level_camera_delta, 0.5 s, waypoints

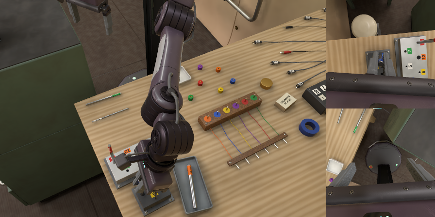R -210 570 720, 0 100 0, -89 0 47, 110. L -54 682 257, -36 93 -11, -30 0 95, 9. Camera 784, 1 81 58, 100 -1 0

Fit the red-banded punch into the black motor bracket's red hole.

R500500499 L500502500500500500515
